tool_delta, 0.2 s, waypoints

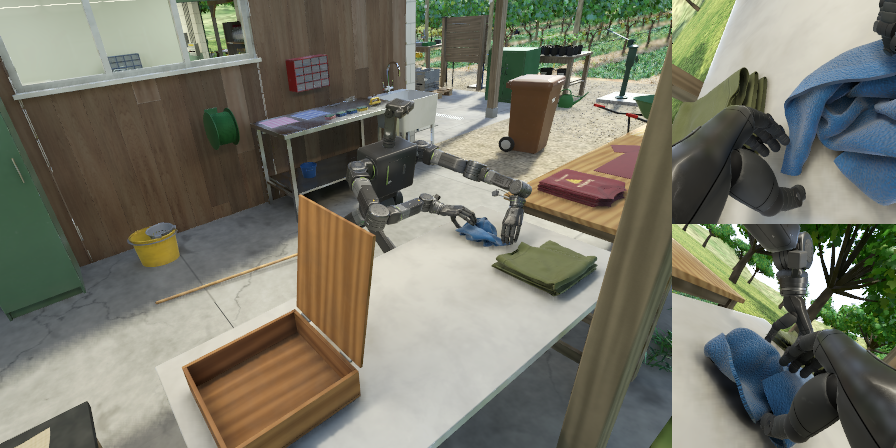R 538 937 1655, 53 79 -30, 69 -61 -39, 59, tips 15 10 124, 21 84 125, 4 84 125, -13 84 121, -27 87 109. L 682 955 1542, 1 100 -5, 57 4 82, 50, tips 15 -14 124, 21 -79 125, 4 -79 125, -12 -80 122, -27 -82 110. Base. Camera 982, -4 47 88, 100 9 0

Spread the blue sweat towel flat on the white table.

R499507504500500500501t500500500i500500500m500500500r500500500l500500500 L499501502501500500500t500500500i500500500m500500500r500500500l500500500
